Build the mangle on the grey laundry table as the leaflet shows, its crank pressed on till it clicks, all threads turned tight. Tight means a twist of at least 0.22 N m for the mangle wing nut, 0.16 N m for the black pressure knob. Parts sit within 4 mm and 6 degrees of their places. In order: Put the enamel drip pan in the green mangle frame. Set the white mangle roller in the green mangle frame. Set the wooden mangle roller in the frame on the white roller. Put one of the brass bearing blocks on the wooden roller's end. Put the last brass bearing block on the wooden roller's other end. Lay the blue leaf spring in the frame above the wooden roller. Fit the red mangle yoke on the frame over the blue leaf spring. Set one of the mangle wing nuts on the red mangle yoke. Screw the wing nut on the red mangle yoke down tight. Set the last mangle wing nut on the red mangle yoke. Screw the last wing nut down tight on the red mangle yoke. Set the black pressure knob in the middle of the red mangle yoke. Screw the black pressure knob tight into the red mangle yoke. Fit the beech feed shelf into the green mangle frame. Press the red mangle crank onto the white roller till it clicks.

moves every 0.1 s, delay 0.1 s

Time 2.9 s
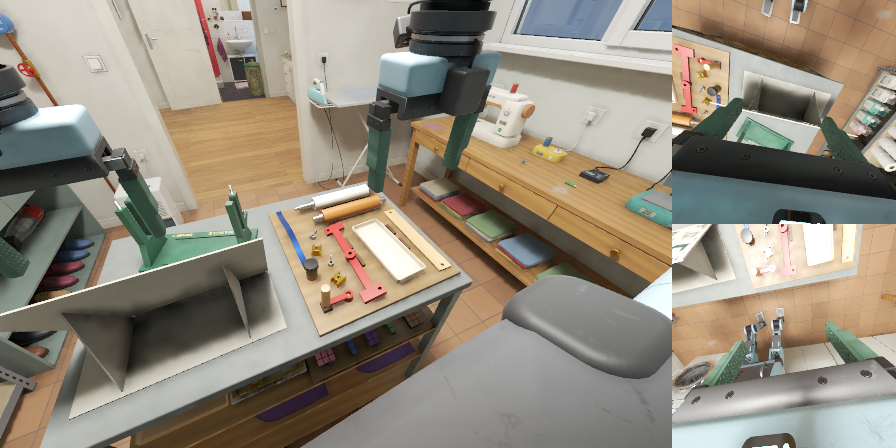C540 R526541324500600500589500546110e596483294 L438548298499600501411500453110e388528248 E473541

B505482472
B506478468
B507475463
B508473459
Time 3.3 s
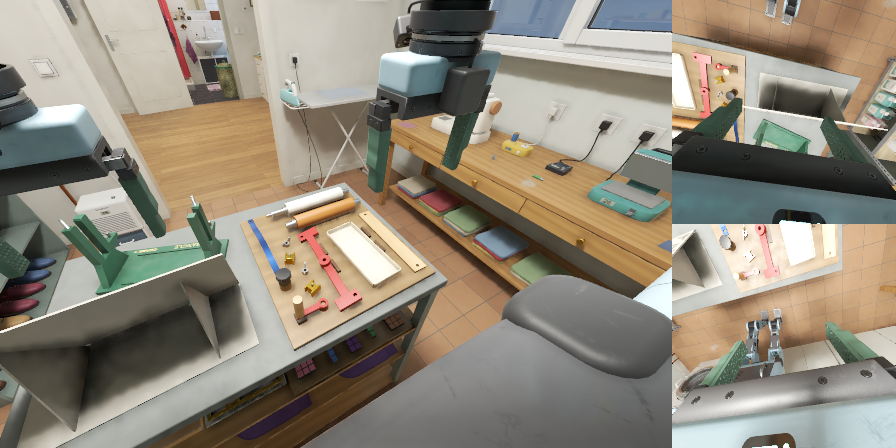C540 R526541324500600500589500546110e595483294 L438548298500600501411500453110e387528246 E473541

B509470455
R500500500 B509468452
B509466449
B510464447
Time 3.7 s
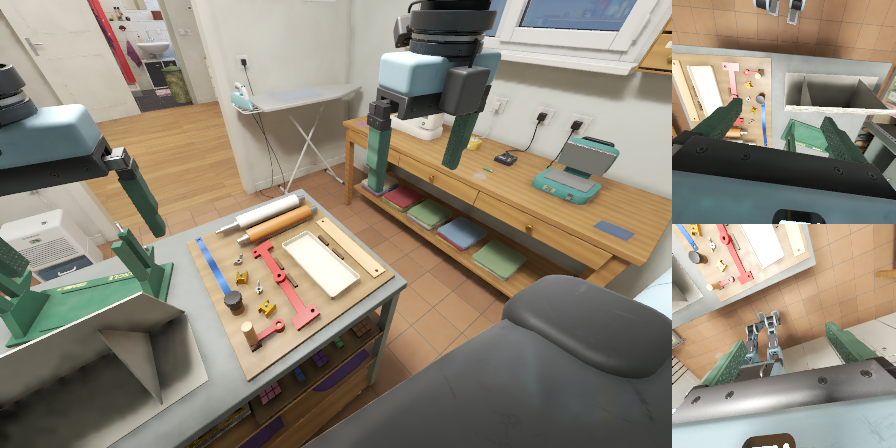C541 R526541324500600500589500546110e594483294 L438548298499600501412500453110e386528245 E473541

B510462444
B510462442
B511462442
B511461442
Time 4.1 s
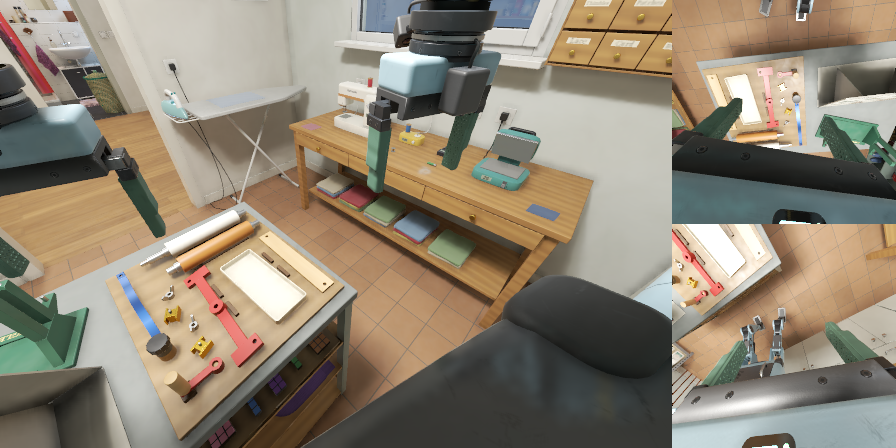C541 R526541324500600500589500546110e593483294 L438548298499600501412500453110e386528244 E473541

B511460442
B510461442
B510462443
B510463445
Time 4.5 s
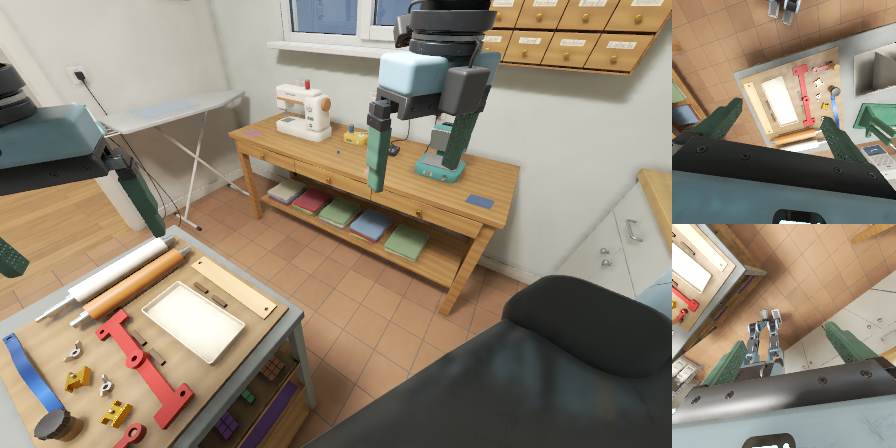C541 R526541324500600500589500546110e593483294 L438548298499600501412500453110e386528244 E473541

B510465448
B509467450
B509469454
B508471457
